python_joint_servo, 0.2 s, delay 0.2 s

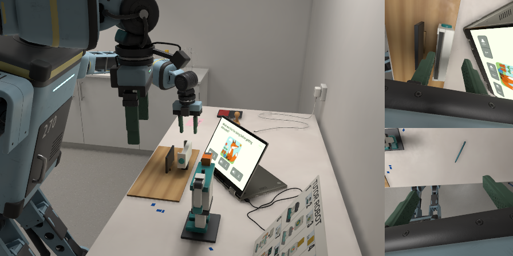R joints 3 134 30 103 132 -88 30, 408 -346 492, 0 0 -100, 0 -100 0, 110. L joints 92 63 -83 99 79 -82 -67, 487 381 173, 5 1 -100, 97 -23 5, 47. Torso joints 467. Base. Camera 519 -991 757, -1 92 -39, 100 2 1
right.servo_j([0.054, 2.333, 0.528, 1.801, 2.312, -1.533, 0.528])
right.gripper.move(0.110)
left.servo_j([1.606, 1.102, -1.440, 1.733, 1.384, -1.426, -1.163])
left.gripper.move(0.047)
torso.move(0.467)
base.move(0.000, 0.000, 0.000)

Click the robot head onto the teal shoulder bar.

left.servo_j([1.568, 1.092, -1.448, 1.654, 1.396, -1.412, -1.179])
